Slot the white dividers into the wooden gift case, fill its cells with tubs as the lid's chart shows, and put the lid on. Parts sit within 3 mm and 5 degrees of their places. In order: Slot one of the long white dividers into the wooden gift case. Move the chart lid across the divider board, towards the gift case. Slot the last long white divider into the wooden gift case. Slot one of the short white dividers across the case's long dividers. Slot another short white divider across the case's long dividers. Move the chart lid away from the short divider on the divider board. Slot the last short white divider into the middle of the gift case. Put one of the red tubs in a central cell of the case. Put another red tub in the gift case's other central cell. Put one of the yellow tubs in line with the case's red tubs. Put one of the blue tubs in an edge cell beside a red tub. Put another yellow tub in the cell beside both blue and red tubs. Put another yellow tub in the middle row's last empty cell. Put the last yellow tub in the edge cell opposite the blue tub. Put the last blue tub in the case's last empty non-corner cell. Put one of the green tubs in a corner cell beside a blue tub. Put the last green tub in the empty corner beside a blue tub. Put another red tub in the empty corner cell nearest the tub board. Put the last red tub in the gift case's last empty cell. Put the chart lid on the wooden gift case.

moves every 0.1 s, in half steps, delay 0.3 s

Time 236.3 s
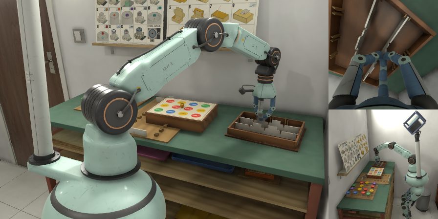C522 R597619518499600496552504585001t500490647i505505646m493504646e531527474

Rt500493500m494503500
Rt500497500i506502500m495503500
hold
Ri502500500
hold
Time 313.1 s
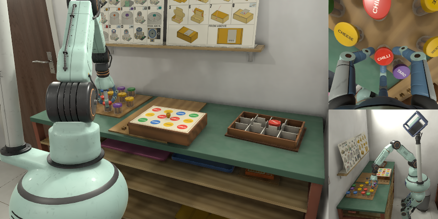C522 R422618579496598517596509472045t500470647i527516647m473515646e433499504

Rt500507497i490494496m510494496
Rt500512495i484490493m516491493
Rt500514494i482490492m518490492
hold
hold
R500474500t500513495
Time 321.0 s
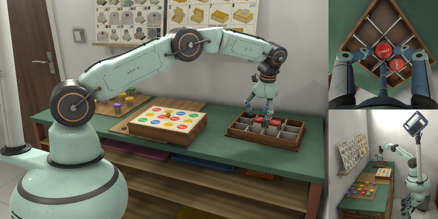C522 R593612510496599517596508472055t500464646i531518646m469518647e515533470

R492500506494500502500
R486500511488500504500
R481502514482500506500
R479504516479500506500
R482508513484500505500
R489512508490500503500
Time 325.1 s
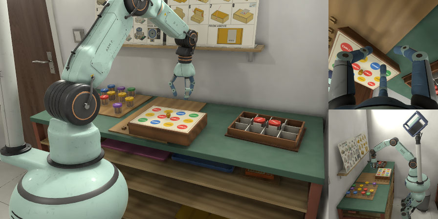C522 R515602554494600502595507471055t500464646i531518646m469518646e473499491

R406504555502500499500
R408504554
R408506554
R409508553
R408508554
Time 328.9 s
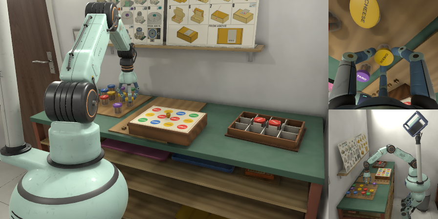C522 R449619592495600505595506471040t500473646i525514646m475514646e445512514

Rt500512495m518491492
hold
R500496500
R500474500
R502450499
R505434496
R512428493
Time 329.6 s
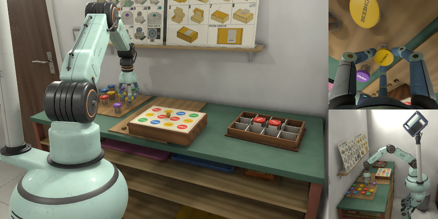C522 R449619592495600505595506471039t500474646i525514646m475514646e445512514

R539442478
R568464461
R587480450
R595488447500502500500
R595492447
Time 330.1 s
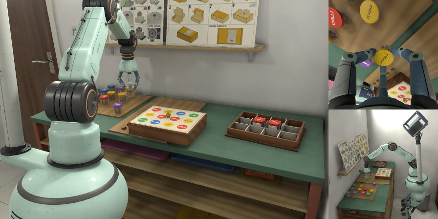C522 R453603590495600505595506471039t500474646i525514646m475514646e446504508

R597492445
R595492447
R597494445
R595494447500502500500
R597496445
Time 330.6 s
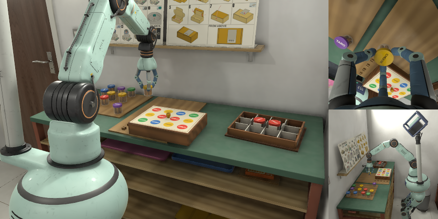C522 R478599576495600506595506470039t500474646i525514646m475514646e456498498

R595496447499502498500
R593498448
R597500445m519492492
R597500445
R597502445500502500500
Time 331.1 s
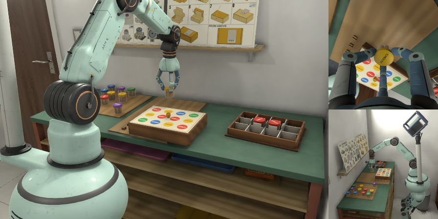C522 R504598561495600506595507469039t500474646i525514646m475514646e466496492

R596502448
R595504447
R597504445
R595506447499502498500
R595506447
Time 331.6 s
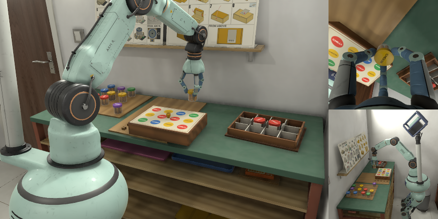C522 R531598547495600506594507468039t500474646i525514646m476514646e478499487

R595508447
R598508447
R596508448500502500500
R593508448i481491492
R576516458
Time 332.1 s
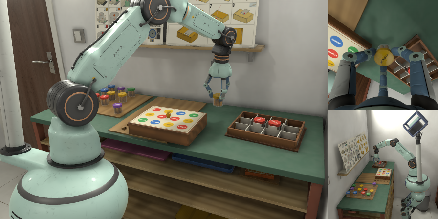C522 R557600532495600505594506467039t500474646i525514646m476514646e492508483

R554522469
R530524483
R509520496
R500514500
hold
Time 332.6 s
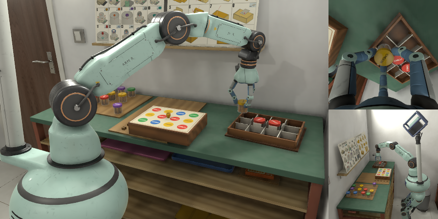C522 R579603520495600505594507466039t500474646i525515646m476514646e506522478

R500500500
hold
hold
R499522498
R499542498
R499550498
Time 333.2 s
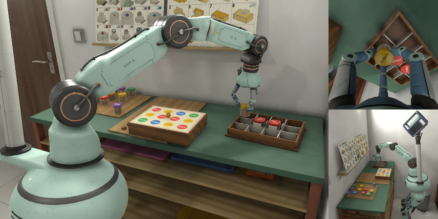C522 R580606519495600505594506466039t500474646i525515646m476514646e507524478

R500546500
R498536501
R500522500t500509497i486493495m514493495
R500510500t500503499i495498499m505498499
Rt500499500i501500500m499501500
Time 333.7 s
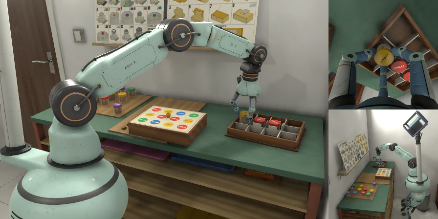C522 R580617519495600505594506466039t500474646i525515646m476514646e509528479

Rt500497500i503501500m497502500
Rt500496500i503502500m497502500
hold
Rt500497500i501501500
Rt500498500m499500500
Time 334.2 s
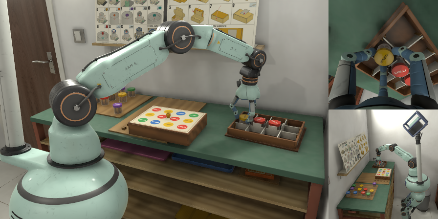C522 R580619519495600505594506466045t500471646i527516647m473516647e509528479

Rt500498500m499500500
hold
Rt500499500
Ri501500500
hold
R500496500t500497501i502501500m498501500
R500474500
R497450502t500498500m498501500
R478434517
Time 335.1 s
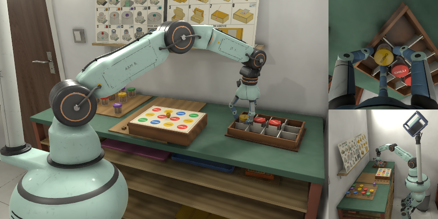C522 R580619519495600505594506466051t500467646i529517647m471517647e509528479

R455434533
R433452550500500497500
R420478560
R413490565502498499500
R413494567502498499500
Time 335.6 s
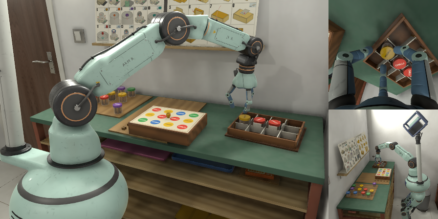C522 R575606523496600506594506466055t500464646i531518647m469518647e504520480

R415492566
R413492565502500499500
R412494566502498499500
R412496566502498499500
R413498567
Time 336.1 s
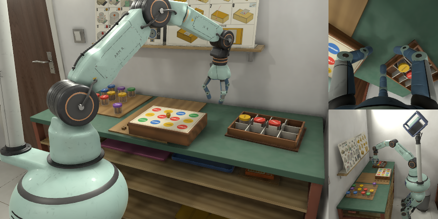C522 R550602542498600507594504467055t500464646i531518647m469518647e487506487

R413498567502500499500
R415498566503498498500
R413500567
R412504566
R413504567502498499500
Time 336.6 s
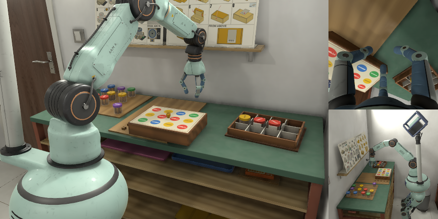C522 R528601558500600508595503468055t500464646i531518647m469518647e477503492

R415506566
R412506566503500498500
R415508566
R415508566502498499500
R416508565502498499500
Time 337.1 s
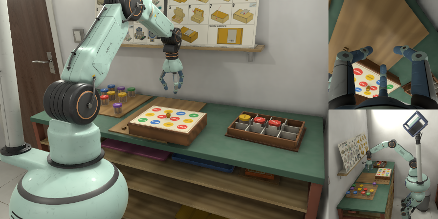C522 R505602576501600509595502469055t500464646i531518647m469518647e467504500

R418506564
R426508555502498499500
R441506544503498498500
R460504530
R476502518
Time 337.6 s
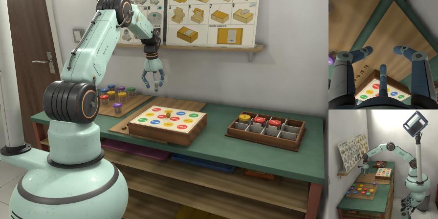C522 R479604595503599510595500470055t500464646i531518647m469518647e455511511

R492502509
hold
hold
R500500500
hold
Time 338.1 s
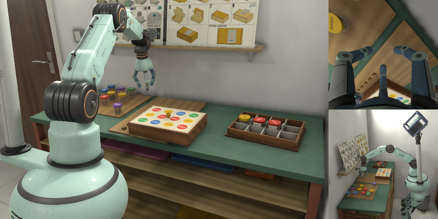C522 R471605601504599512596500471055t500464646i531518647m469518647e452514513

hold
B500501500
B500504500
B500508500
B500513500
B500517500
B500521500
B500525500
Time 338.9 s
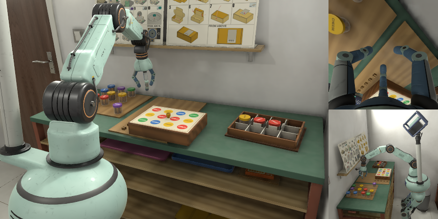C522 R469605602504599512596500471055t500464646i531518647m469518647e449514515

B500528500
B501531500
B501533500
B500534500
B500537500
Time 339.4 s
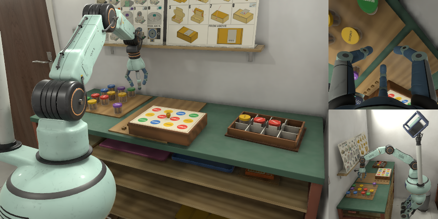C522 R459605607504599512596500471055t500464646i531518647m469518647e440514519

B500538500
B500538500
B500538500
B501537500
B501535500
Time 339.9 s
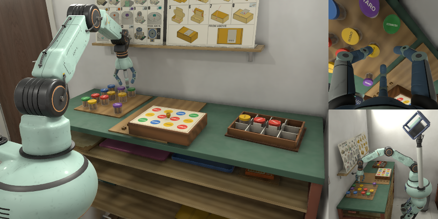C522 R440605617504599512596500471055t500464646i531518647m469518647e419514530

B500534500
B500532500
B500530500
B500527500
B500522500
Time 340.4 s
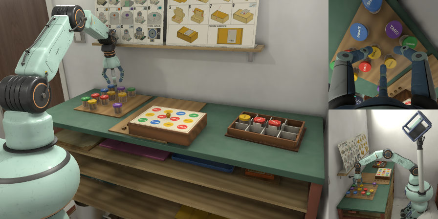C522 R424605625504599512596500471055t500464646i531518647m469518647e405514537

B500519501
B500515501
B500511500
B500507499
hold
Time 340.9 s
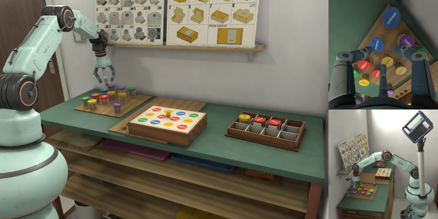C522 R411605632504599512596500471055t500464646i531518647m469518647e392514544

hold
R501502502
R500512507
R499522516
R500522513
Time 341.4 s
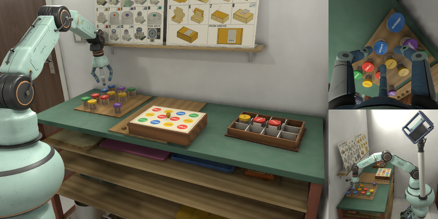C522 R409605633504599512596500471055t500464646i531518647m469518647e390514545

R500516507
R501508502
R500504500
hold
hold
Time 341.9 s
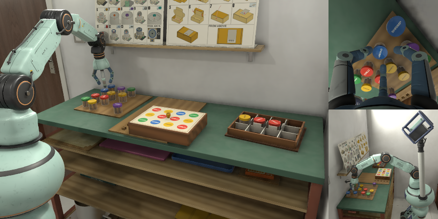C522 R409609635504599512596500471055t500464646i531518647m469518647e390518548

hold
R495496494496504501500
R490494490492508503500
R491498492492508503500
R494504495
R498506497498502501500
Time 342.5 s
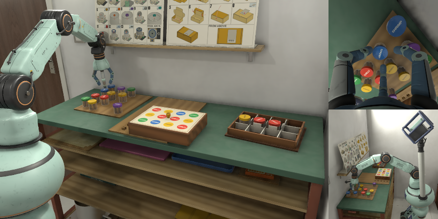C522 R409609635503599510595500469055t500464646i531518647m469518647e390518548

R499504498
hold
hold
R500516500
R500530500
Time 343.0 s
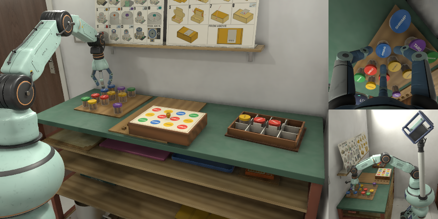C522 R407610633502600507594500466055t500464646i531518647m469518647e390519548

R500536500
R500532500
R502524499
R500516500
R500508500
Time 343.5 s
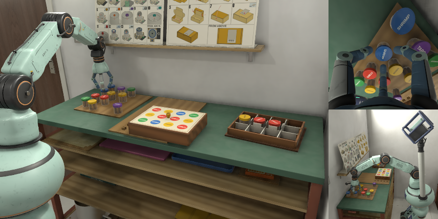C522 R407616633502600507594500466055t500464646i531518647m469518647e390522550

hold
Rt500504500i495497500m505497500
hold
Rt500504500
Rt500504500i495497500m505497500
